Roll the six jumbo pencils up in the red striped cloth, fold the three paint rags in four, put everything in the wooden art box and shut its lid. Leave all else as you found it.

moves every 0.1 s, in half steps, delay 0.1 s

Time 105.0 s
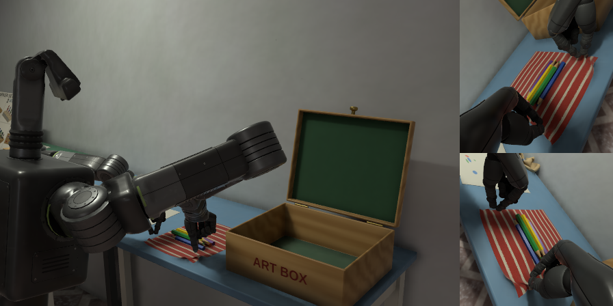C514 R476638557500600500516500599000t514541624i517552626m506543574r490540566l479539559e513551478 L442639586500600500406500465000t514459625i517447626m506456574r490460566l479461560e346589608

Rt504528486i506472485l501500497 Lt500519503i499475503m499496523
Rm500500497r500500497l501501497 Lt498541501i504458501m499472543
Rt505525487i506474486m500500497r500500497 Lt501537500i506462498m501449543
Rt506524487i506475486m500500497r500500497l500500498 Lt501533496i506475496m501444525
Rt505523487m500500497r500500497l500500498 Lt501519496i504487496m501464506
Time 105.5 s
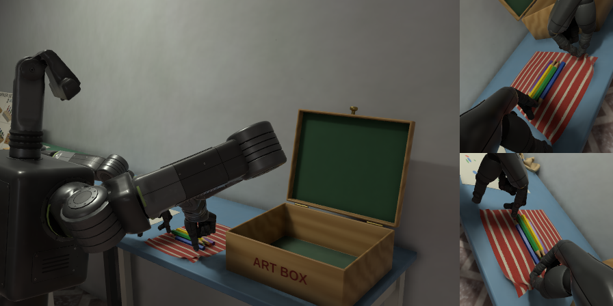C514 R476638557500600500516500599000t512544623i517551625m506543569r490540561l479540555e513551478 L442639586500600500406500465080t515501626i522403627m506409626r490460566l479461560e345589608

Rt505522487i506476487m500500497r500501497l500500498 Lt500511497m500484499
Ri506478487m500500497r500501497l500501498 Lm500495499
Rt505521488i506479488m500500497l500501498
Rt505518490i504488494r500500498
Rt503503497i503500500m500498506r500500499l500500499
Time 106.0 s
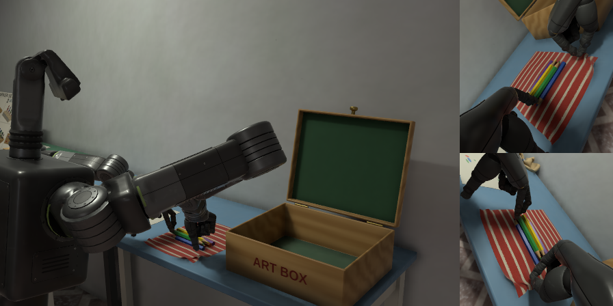C514 R476638557500600500516500599000t512543621i517550624m506543565r490541557l478541552e513551478 L442639586500600500406500465096t515512623i524399626m506394625r490460566l479461560e345589608

Rt500479504i500526505m499502530r500500502l501499500
Rt499449507i501552503m498532555r500501504l500500502
Rt501440502i503548499m500559550r500499505l500499503
Rt502459497i503527496m501552527r500499503l500499506
Rt502482496i501514496m502528505r500498504
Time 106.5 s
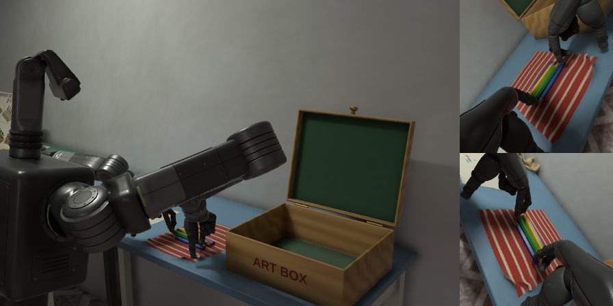C514 R476639557500600500516500599082t512495625i524598626m505584625r490540561l478540554e513551478 L442639586500600500406500465096t515512623i524399626m506394625r490460566l479461560e345589608

Rm501514500r500500502l500499504
Rt501500500m500509499r500500502l500500502
Ri500501500r500500502
Rr500500502
Rt500501500i500499500
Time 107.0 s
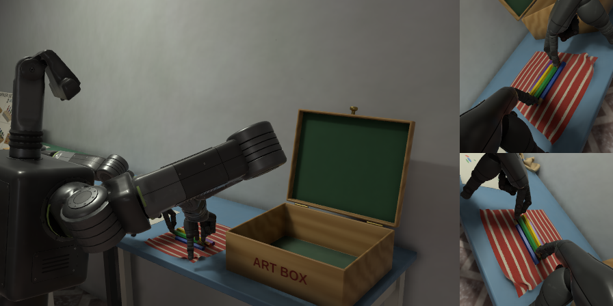C514 R476638557500600500516500599096t515486622i524608624m506606625r491539565l478539559e513551478 L442639586500600500406500465096t515512623i524399626m506394625r490460566l479461560e345589608

Rr500501501
hold
Rt500501500i499499500
Rt501501501i499498501
hold
hold
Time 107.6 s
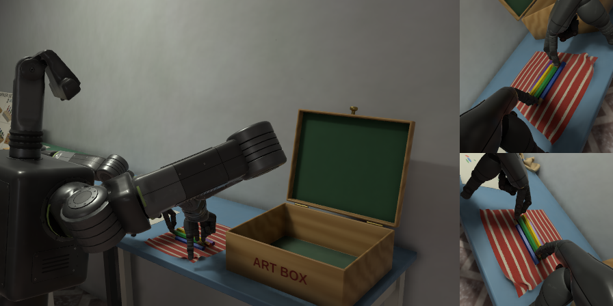C514 R476638557500600500516500599096t515487623i524605624m506606625r491540566l478539559e513551478 L442639586500600500406500465096t515512623i524399626m506394625r490460566l479461560e345589608

Ri500501500
hold
hold
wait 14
R499496498500498500500t500502501i500497501m500497500 L500496497500502500500t500498501i500498499m500503500
R497494500500496500500t500506502m500496501r500500499 L500494497500504500500t500495501i500500499
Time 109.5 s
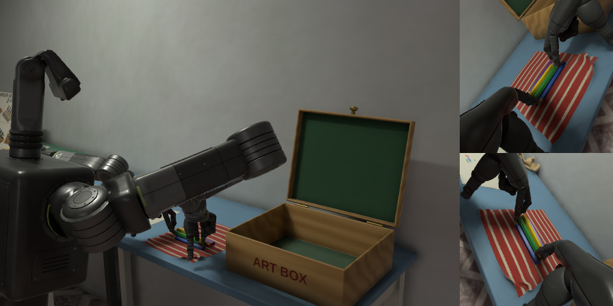C514 R476639557500600500515500599096t515488623i524606624m506606625r491540566l478539559e513551478 L442639586500600500406500465096t515512623i524399626m506394625r490460566l479461560e345589608

R497494500500496500500t500501500i500499500m500498500r499500500 L500494497500504500500i500500499m500505500
R497496500500496500500t499505500i500495500m500495500 L499496498500504500500t500491502m500502500l500500499
R498496497500496500500i500494500 L499496498500504500500t500498501i500495499m500502500l500499500
R496496498500496500500t500505501i500494500m500495500 L499494498500504500500t500497500i501498498m500505500
R496496498500496500500i500496500m500495500 L499494496500504500500
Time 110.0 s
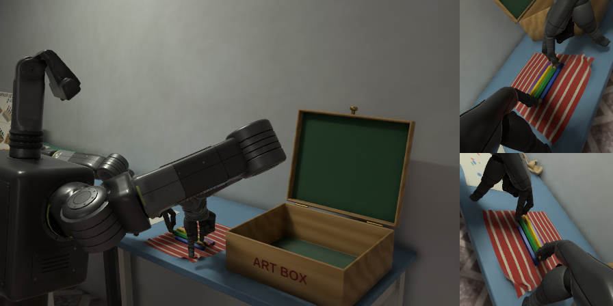C514 R475638557500600500512500599090t515494624i523598625m506599625r490540566l478539559e513550477 L442638586500600500405500468089t515504625i523402627m506399625r490460566l479461559e345588608

R497496500500496500500t500504500i500495500m500495500 L499496496500506500500i500502499m500505500
R499496498500496500500t500505500i500498500m500499500 Lt500497499i500504498m500505500
R497498500500496500500t500503500i500496500m500497500r500500499l501500499 L499498498502504499500t500496500m500505500
R497498500500494500500t500496499r501500500l501500500 L500498497502504499500t500495500i500493498m500505500
R497498500t500501499i500494500m500495500 L500498497500506500500t500495500i500495499
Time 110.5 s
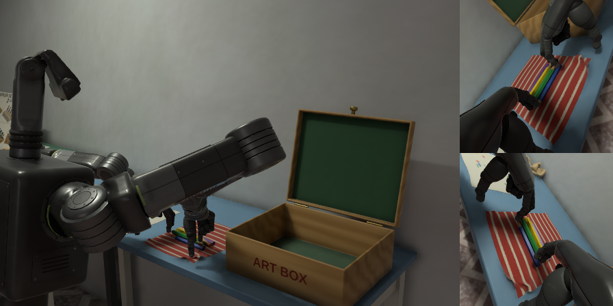C514 R475638558500600500508500600078t515499625i523591625m506593625r490540566l479539559e512549477 L442637585500600500404500472077t515499624i524406626m506408625r490460566l479460560e345588608

R497498500500496500500t500508499m500495500 Lt500486501i500503501m500507500r500500498l500500498
R497500500500496500500t500510499i500494500m500495500 L499500498500504500500t500496500i500505499m500504500r500500501l500501500
R497500500502496499500t500505500m500495500 L500500497500504500500t500497500i500508499m500505500r500500501
R499500498502496499500t500505500i500495500m500495500 L500502497500506500500t500499499i500509499m500505500l500500501
R498502497500496500500t500505500m500495500r499500500 L500502497t500497500i500505500
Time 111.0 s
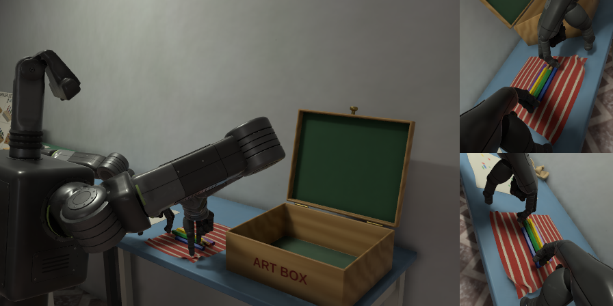C514 R474638558500600500504500600063t515508624i523584625m506586625r491540566l479539559e512549478 L442638585500600500403500476063t515491625i523411625m506415625r490460566l479461559e345588608

R499502498500494500500i500495500m500495500 L498502497500504500500t500496500i500506500m501505500
R497502500t500504500m500495500 L498502497500504500500t500496500i500506500m501504500
R497502500500496500500t500503500i500498500m500498500 L499502498500506500500t500496500m500505500
R496504498500496500500t500513499i500495500m500495499r500500498l500500499 L500502497t500496500i500505500m500504500
R497504500500496500500t500503500i500496500m500496500r501500500l500500501 L500504497500504500500t500496500i500505500m500503500
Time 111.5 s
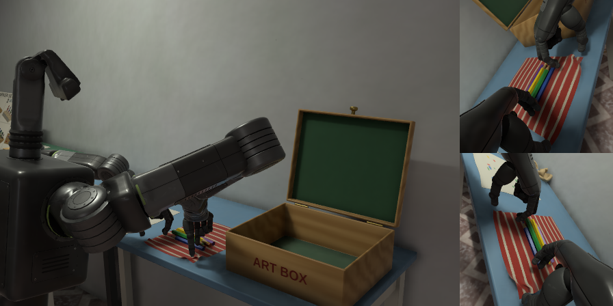C514 R474639558500600500500500600047t515517624i523578625m506579625r490540566l479539559e512549478 L442639585500600500402500480048t515485624i523421625m506423625r490460566l478461560e344588608

R497510500500496500500t500505500l500500501 L500510497500504500500i500501500
R496514501500494500500t501513498i500492499m500492499r500501498l500500498 L502514499500506500500t501488498i500505499m500506498r500500498l501500498
R496518501500494500500t500499500i501500500m500499500r499500500l501500500 L502518499500506500500t500498500i500501500m500501500r499500500l501500500
R495516504501496502500l500500501 L503516498t500490498i500507499m500505499r500500498l500500499
Ri500504501r500500502l500500501 L502510499502502499500t499505501i500499501m500497501r500500501l500500501
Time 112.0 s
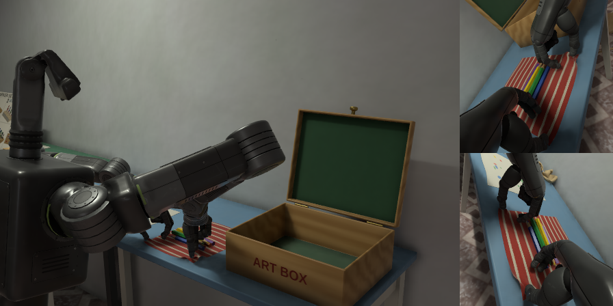C514 R473643559500600500496500600037t515522624i524574625m506574625r490540565l479539559e513552480 L443643585499600500401499484035t515477624i523427625m507427625r490460565l479461559e345590607

R497502500500498500500 L500502497
hold
hold
hold
R500500497
R500502497 L499502498
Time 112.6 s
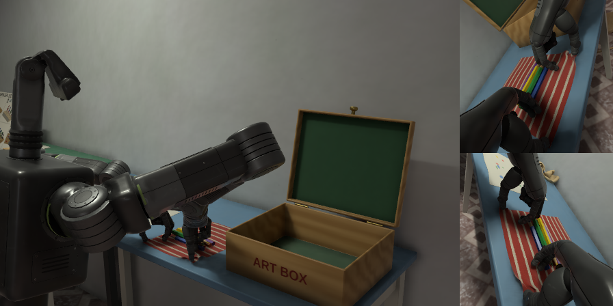C514 R473643559500600500495500600042t515519624i524575626m506575625r490540566l479539560e513552480 L443643585500600500401500485041t515481625i523425626m507425625r490460566l479461559e344590607

R499506498 L499504498
R500506500 L499506498
R499506498 L499506498
Lt501500500
hold
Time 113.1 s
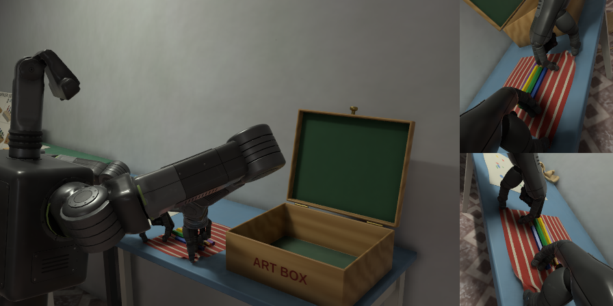C514 R473644559500600500495500600041t515519624i523574625m506575625r490540566l479539560e513553480 L443644585500600501401500485042t514482624i523425626m507425625r490460566l479461559e344591607

Ri501502500 Li501499500
Rt500500501 Lt501500500
Rm501501501 L499506498
hold
R500506497 Li500499500
Rm500501500
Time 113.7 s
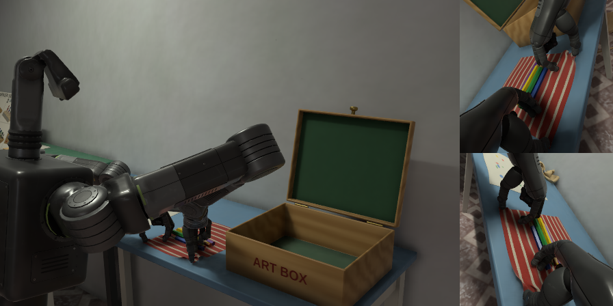C514 R473644559500600500495500600042t515519625i524576625m507575625r490540566l479539560e513553481 L443644585500600500401500485042t515482624i524425625m507425625r490460566l479461559e345591607

Rt500502500i500498500m500499500 Lt500498500i500501500m500502500
Rt500508498i499496499m500496499r500500499 Lt501488498i499506499m500505499r500500499l500500499
R500504497t501516497i499493499m500493498r500500497l500500497 Lt502475494i499512498m499511497r500500497l500500497
Rt501521495i499491498m499491497l501500497 L499504498t503468490i498517496m499515495
Rt502519495i499489498m499491498r500500497 Lt502480494i499514497m500511497r500500497l501499497
Rt501514495i499489498m500492498r500500497l501501498 L496502498t500497500i499507499m500504500r500500497
R498502494t500504500i499494500m500496500l501500498 L496502498t499507504i500501501m500500502r500500497l501499498
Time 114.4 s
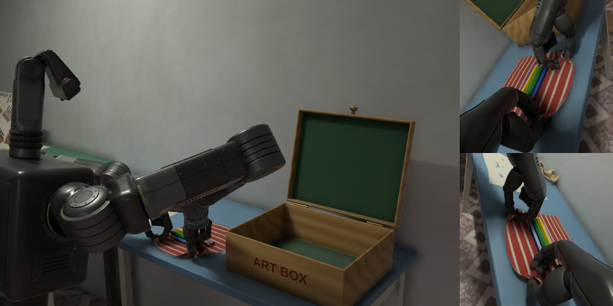C514 R473644559500600500495500600009t517541619i523567624m506564622r490540563l479539557e513553480 L443645585500600500401500485000t517452617i523439623m506440621r490460562l479460556e345591607

R498504497t499496503i500498501m500500502r500500497l500500498 Lt499509504m500499502r500500497l500500498
Rt499492504i500500501r500500497l500500498 L497504500t499508504i501500501m500499502r500500497l500500498
Rl500500498 L499506498t499506503i501500501l500500498
Rt499496502r500501498l500501498 Lt499504502r500499499l500499499
R499506496t499496502r499502499l500501499 Lt499503501r499498500
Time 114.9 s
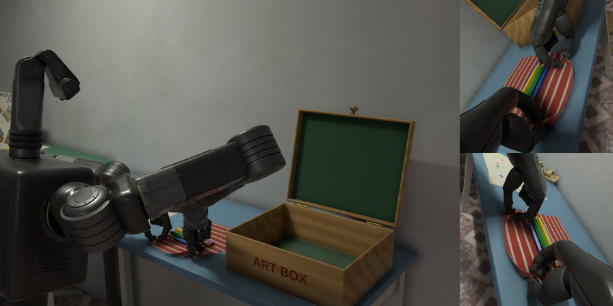C514 R473644559500600501495499600011t516537623i523563624m506562624r490541558l479540553e513553480 L443644585501600500401501485008t516463622i523440624m506439624r490460558l479459553e345591607

Rr499501500l500501501 Lt500504501i500499501m500499501l500500501
Rt500494501i501502501m500502501r500500502l500500502 L497506500t500506501i500497501m500497501r500500502
Rt499490501i501504501m500505501r500500504l500499504 Lt500510502i501493501m500494501r500501504l500501502
Rt499488501i501506501m500506501r500499503l500499503 Lt499511502i501491501m500492501l501502504
R499504496t499489501m501506501r500500502 L497504500t499511502i501491501m501493501l501502504
Rt500490501i500506501m501505501r500500502l500500502 Lt499512501i500493501m501494501r500500502
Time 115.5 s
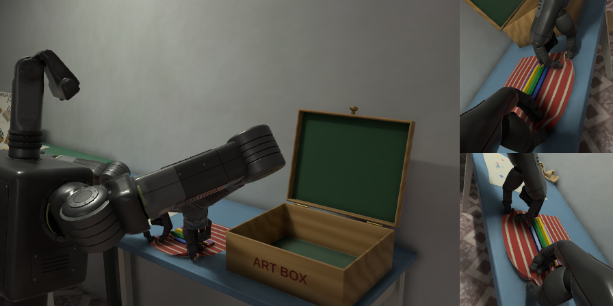C514 R473644559500600500495500600023t515529623i524566625m506567625r490541562l478540556e513553480 L443644585501600500401501485021t515469623i524433625m506433625r490460562l479461557e345591607

Rt500492501i500506501m501504501r500500502 Lt499511501i500495501r500500502l500500502
Rt500494501m500504501r500500502 Lt500510501i500496501r500500502
Rt500499501i500501501m500500501r500499503l501499502 Lt500502501i500500501m500501501r500500502l500499502
Rt501513497i500495499m499494498r500499501l501499501 Lt501488498i499504499m499505498r500500501l500499500
Rt503530490i499486496m499486495r500500498l501500498 Lt503472492i499512497m499512496r500500498l500499498
R499504498t505541482i498479493m499481491 L499504498t505461484i498518494m499517493r500500497l501500497
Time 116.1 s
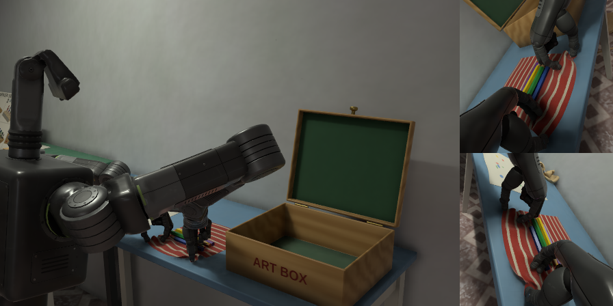C514 R473644559500600500495500600027t515526624i523568625m506568625r490540565l479539559e513553480 L443644585501600500401501485029t515475624i523432625m506432625r490460565l479461559e345591607

Rm499485494r500500497 Lt504470486i498516495m499515494r500500497l501499497
R499500498t502515493i498489496m500491497r500500497l501501498 L498500497t501487494i499511497m500508497r500500497
R499502498t501509497i499491498m500494499l501501498 L498502497t501494498i499507498m500503499r500500497l500500498
R499504498t500503500i499494499m501497500r500500497l500500498 L498504497t500500501i500505499m501501501l500500498
Rt499498502i500496500m500498501l500500498 L499506498t499503503i500503500m500500502r500499497l500500498
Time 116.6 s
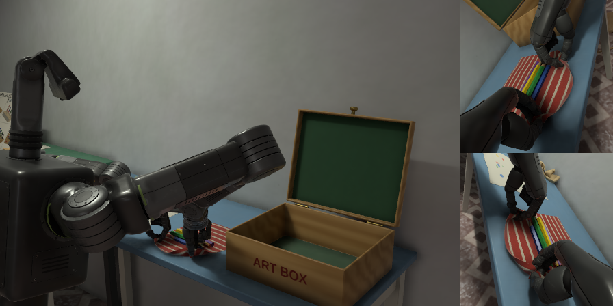C514 R473644559500600500495500600000t517548618i523559623m506556622r490540561l479540555e513553480 L443644585500600501401501485000t517452618i523440624m506443622r490460560l479460555e344591607

Rt499496503i500497500m500499501r500501497l500500498 Lt499506503i500502500m500499501l500499498
Rt498495503i500498500m500500501r500500498 Lt499506503m500499501
R499506496t499494502i500500501m500502500r500500501l500500501 Lt499506502i500499501m500498501r500501501l500500501
Rt499491502i500503501m500505501r500498503 Lt499509503i500497502m500496502r500501504
Rt499489502i501505501m500507501r500500506l500499505 Lt499511503i501495502m500495502l501502505
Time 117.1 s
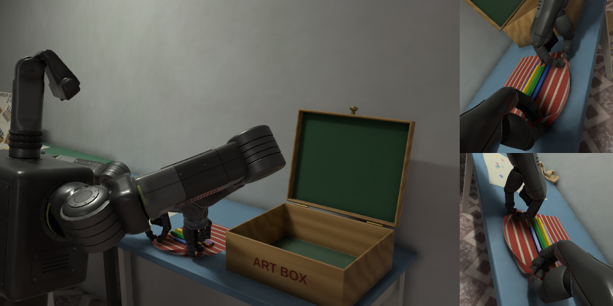C514 R473644559500600501495499600002t516540622i523558624m506557624r490540559l478540553e513553480 L444644585501600500401501485003t516459622i523441624m506442624r490460559l478459553e345591607

Ri501506501l500500504 Lt499510502r500500503l500501504
Rt499492502i501506502m500503501l500500503 L497506500t500510502i501494501m501496501r500500502l500500503
Rt500492502i501506502m501502501r500500502l500500502 Lt500510501r500500502l500500502
R500504497r500500502 Lt500510501i500495501m501497500r500500502
Rt500497502i500502501m500499501 L496504498t499504501i500499501m500500501r500500503l501501502
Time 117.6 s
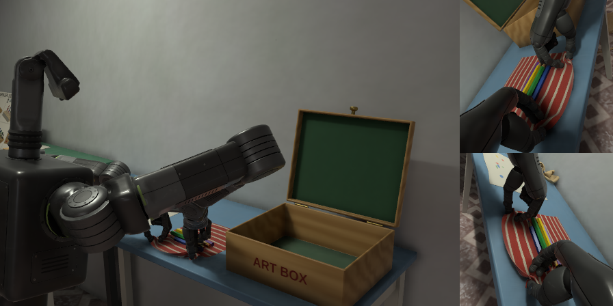C514 R473644559500600500495500600014t515533624i524561625m506563625r490540565l478540559e513553480 L443644585501600500401501485015t515467624i524438625m507437625r490460564l478461558e345591607

Rt501508498i499497499m499496499r499500500l501500500 Lt500492499i499502500m499504499r500500501l501500500
Rt502520493i498490497m499491496r500500497l501500498 Lt502477493i499510497m499511496r500499498l500500498
Rt503525490i498487496m499489495 L499506498t504465484i498517494m499516492r500500497l500500497
R499502498t502520491i499489496m500491496r500500497l501500497 Lt504469483i498517493m499515492r500500497l501500497
Rt504527484i498483493m500488494r500500497 Lt504473484i497517493m499514493r500500497
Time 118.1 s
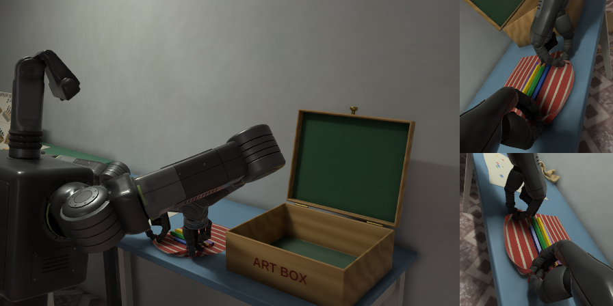C514 R473644559500600500495500600000t516544620i523557624m505555622r490540563l479539557e513553480 L443644585501600500401501485000t516454620i524443624m506445622r490460563l479461557e345591607

Rt504530482i497481492m500487493r500500497l500500498 Lt504473483m500514493r500500497l501499498
R499504498t504531481i496481491m499486492r500500497l500500498 Lt504471482i496519492m501513493r500500497l500500498
Rt504531480i495480491m496485492r500500497l500500498 L499506498t504471481i496520491l500500498
Rt504532480i495479491m497484492l500501498 L499506498t504471481i494521491m502509495r500499497l500500498
Rr500501498l500501498 Lt502471481i491520492m500509496l500499498
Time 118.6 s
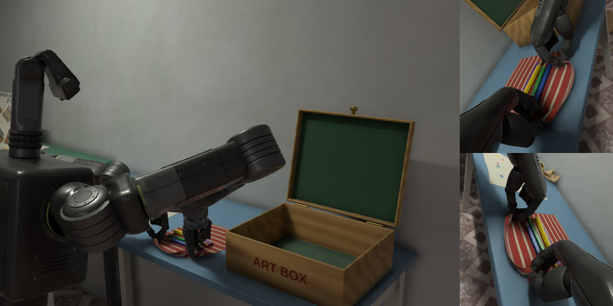C514 R473644559500600500495500600000t517547620i525557624m506553622r490540559l479540553e513553480 L443644585501600501401501484000t519450619i529443624m505454619r490460559l479461554e344591607

R498506497t504532480i494479491m498485492 Lt502471481m500508496
Rt504533479i493478490m498485491l500501499 Lt502470480i491521491m500508496r499499499l500499499
Rm499485491r499501499l500501499 L498506497t502469480m500509495l500499499
R502506499i495477489m500485491 Lt503469479i491522490r499499499
R500506497t505534478r500501499 L498506501i493523489r500499499l500499499
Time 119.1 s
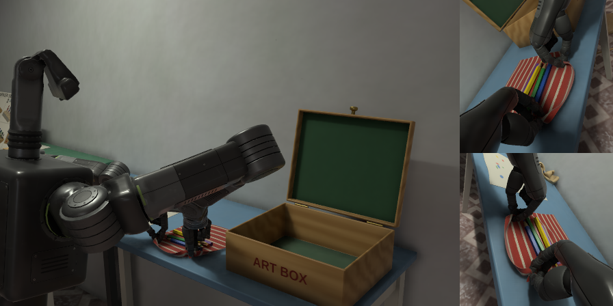C514 R473644559500600501495499600000t517546621i525556625m505552622r490541557l478541551e513553480 L443644584501600500401501485000t518450620i526442625m505456619r490458557l478459551e344591607

Rm500484491r500502499
Lr500499499
L498506501
Ri493477489
hold
hold
Rt504535477
hold
Ri493476489m500484490
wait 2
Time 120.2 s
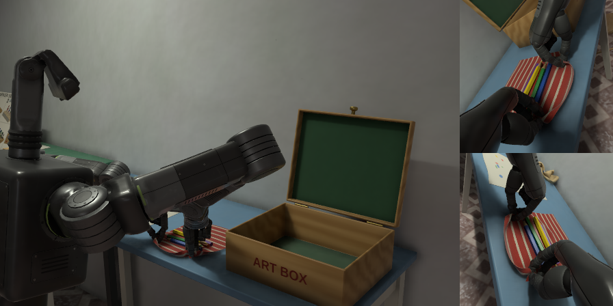C514 R473644559500600501495499600000t517547621i525557626m505551623r490543556l478542551e513553480 L443644584501600500401501485000t518450620i526443625m505456619r490457555l478458551e344591607

Ri494475488m500484490
hold
hold
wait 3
R499504498 L498502501
R499500498 L498500501
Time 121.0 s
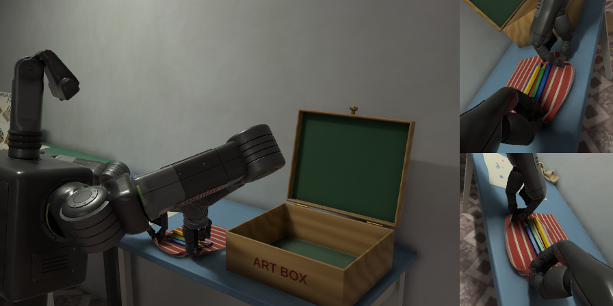C514 R473644559500600500495500600000t517547621i525557626m505551623r490543556l478542551e513553480 L443644584501600500401501485000t518450620i526443625m505456619r490457555l478458551e344591607

R500494500 L500494503
R500488500 L500488503
R500484500 L501482502500500500500
R500482500 L500482500
R501484502 L501484502
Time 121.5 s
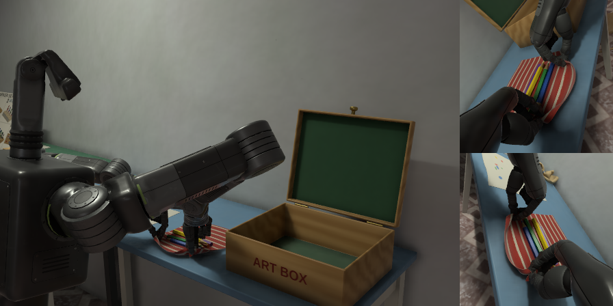C514 R473642559500600500495500600000t518547621i525557626m505551623r490543556l478542551e512551480 L443642585500600500401500485000t518450620i526442625m505456619r490457555l478458551e345590607

R502484503 L502484503
R505486504 L505484506
R506488505e500498497 L505486506
R506488505 L505488506
R506488505 L505488506
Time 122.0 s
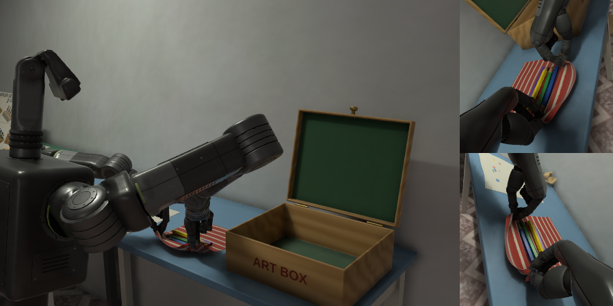C514 R474639560500600500495500600000t518547621i525557626m505551623r490543556l478542551e511548480 L444639587500600500401500485000t518450620i526442625m505456619r490457555l478458551e345588608

R506488505 L505488506
R506490505 L504490505
R505492504e502504499 L504492505
Re503506498 L502494503
R502496499
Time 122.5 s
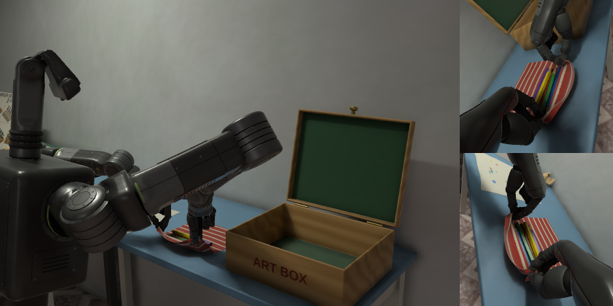C514 R476636562500600500495500600000t518547621i525557626m505551623r490543556l478542551e511546479 L446637588500600500401500485000t518449620i526442625m505456619r490457555l478458551e346587608

hold
hold
hold
hold
hold
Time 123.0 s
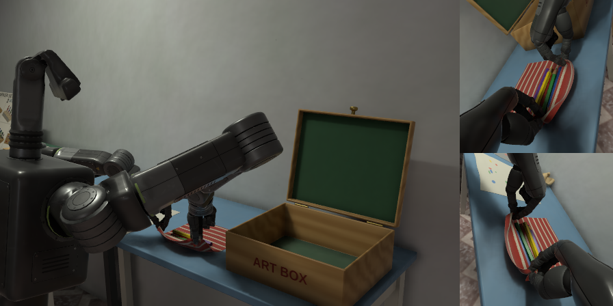C514 R476636562500600500495500600000t518547621i525558626m505551623r490543556l478542551e511547479 L446636589500600500401500485000t518449620i526442625m505456619r490457555l478458551e346587608

hold
hold
hold
hold
hold
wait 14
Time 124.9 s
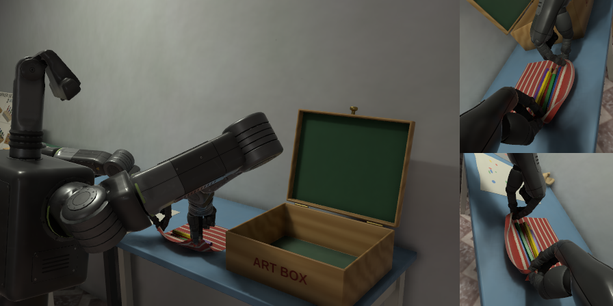C514 R476636562500600500495500600000t518547621i524558626m505551623r490543556l478542551e511547479 L446636589500600500401500485000t518449620i526442625m505456619r490457555l478458551e346587608

hold
L499496498
R499496498e502504499 L499494498e502504503
Re502506496 Le503508508
R499496498e502508496 Le505516509
Re502508493 Le506520511
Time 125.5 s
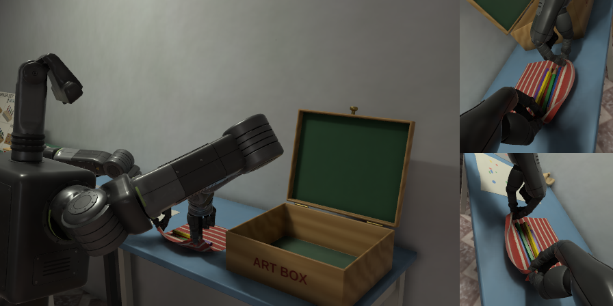C514 R476636562500600500495500600000t518547621i524558626m505551623r490543556l478542551e512548478 L446636589500600500401500485000t518449620i526442625m505456619r490457555l478458551e346589609

Re502510493 L499494498e507524512
Re503516490 Le507528515
R499494498e504518489 Le511530517
Re503524488 Le512532519
Re505526486 Le512534519
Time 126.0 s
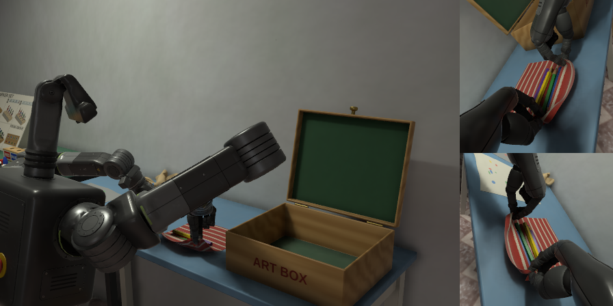C514 R476636562500600500495500600000t518547621i524558626m505551623r490543556l478542551e512551477 L446636589500600500401500485000t518449620i526442625m505456619r490457555l478458551e347594612

Re506530488 Le515534519
Re507534487 Le516534518
R499498498e507536489 Le518534519
R499500498e507536489 Le519534518
Re508536491 L500498497e518532516
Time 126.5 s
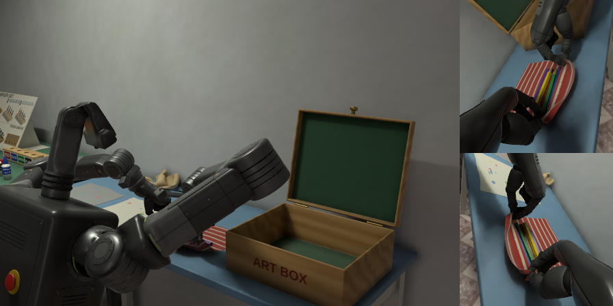C514 R476636562500600500495500600000t518547621i524558626m505550623r490543556l478542551e514559473 L446636589500600500401500485000t518449620i526442625m505456619r490457555l478458551e351603617

Re508534494 L500498497e515526513
R499498498e506530495 Le513522510
R499502498e506524498 L499500498
Re504516499 L500500500
hold
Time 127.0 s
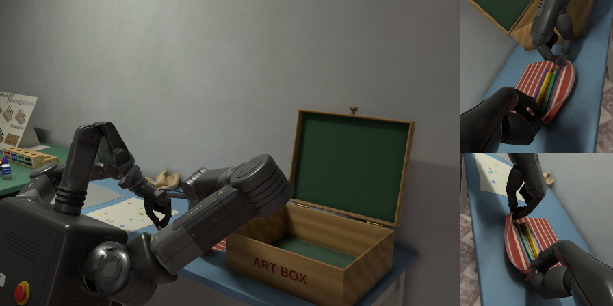C514 R476636562500600500495500600000t518547621i524558626m505550623r490543556l478542551e515567471 L446636589500600500401500485000t518449620i526442625m505456619r490457555l478458551e354609620

hold
hold
L499502498
hold
hold
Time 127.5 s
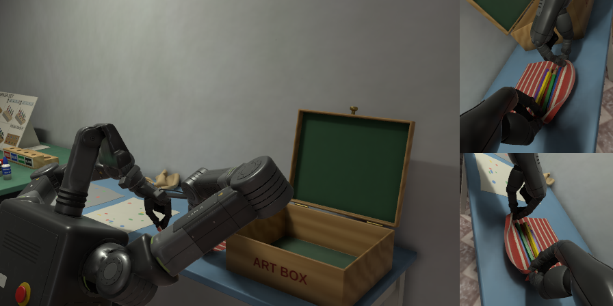C514 R476636562500600500495500600000t518547621i524558626m505550623r490543556l478542551e515567471 L446636588500600500401500485000t518449620i526442625m505456619r490457555l478458551e354609620

hold
R502498499497500502500 L500498500497500502500
R504496502494500505500 L502496503492500506500
R506496505489502509500 L506496508489500509500
R508496507489502511500 L506494511486500511500
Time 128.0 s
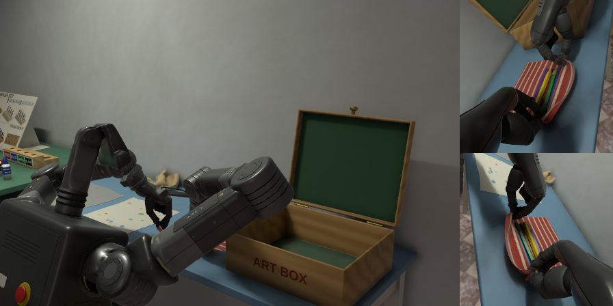C514 R477636562498600497495503600000t518547621i524558626m505550623r490543556l478542551e516568471 L446636589497600497401497485000t518449620i526442625m505456619r490457555l478458551e355609620

R511494507487500513500 L506494511485500514500
R511494507484500512500 L506494511485500514500
R511494507484500512500 L507494509485500514500
R508494507484500512500 L507494509483500514500
R509496505485500514500 L506496511483500514500
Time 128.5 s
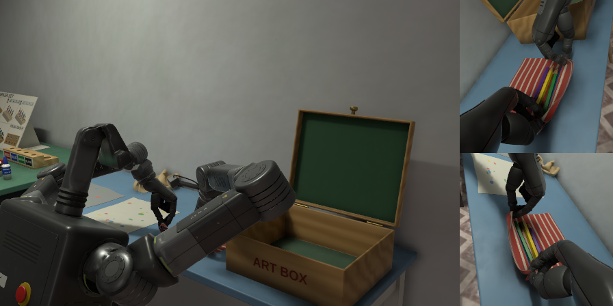C514 R479635564487598484495515599000t518547621i524558626m505550623r490543556l478542551e517570475 L448635591486598484402484486000t518449620i526442625m505456619r490457555l478458551e359609621

R511496507485500514500 L506496511484500512500m500508495
R511496507486500511500m499484489 L506498511485500514500
R509498508486500511500 L506498511485500514500i493524489
R509500508484500512500 L507500512484500512500
R512500509484500512500 L507500512484500512500
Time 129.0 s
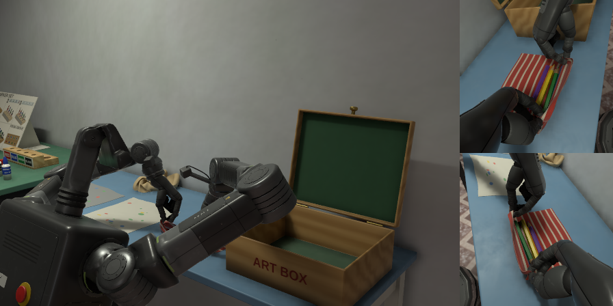C514 R481635566475592470492528596000t518548621i525558627m506550623r490543556l478542551e519574482 L449635594474591469405470490000t518449620i525441626m505457619r490457555l478458551e366610621

R512500509484500512500 L509500511485500514500
R512500509484500512500e507528532 L506500511485500514500i494525488
R512502509485500514500e509532531 L507502512483500514500
R510502510487500513500e509536534 L507504512484500512500
R509502508487500510500e507536532 L506504511487500513500
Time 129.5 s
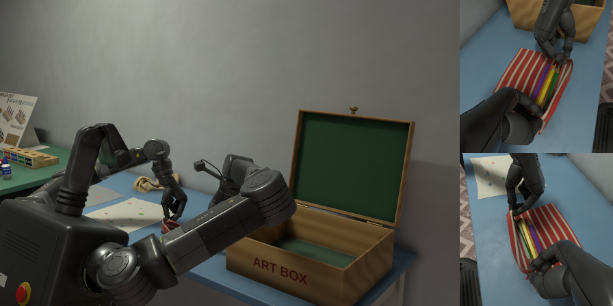C514 R484635568465584459488539591000t518548621i525558627m506550623r490543556l478542551e520580489 L451635597464583456409458495000t518448620i525441626m505457619r490457555l478458551e372611620

R509502505487500510500e511542530 L505502509489500511500
R508500504491500507500e508542524 L503500508491500507500
R504500502494500505500e509540518 L502498503494500505500
Re507532512
R502500499
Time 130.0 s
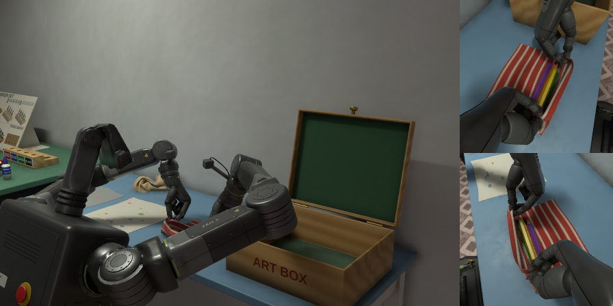C514 R485635570460579453485545588000t519548621i525559627m506550623r490543556l478542551e522588493 L452635598459577450412452498000t518448620i525440626m505457619r490457555l478458551e376611620

L497496500
hold
hold
hold
Li493528487
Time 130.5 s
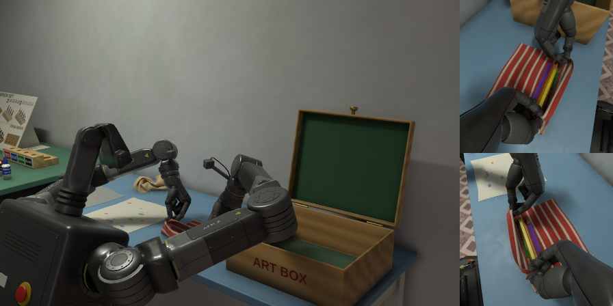C514 R485635570460579453485545588000t519548621i525559627m506550623r490543556l478542551e522590494 L452635598459577450412452498000t518447619i525439626m505458618r490457555l478458551e376611620

hold
hold
Rt503534477
hold
hold
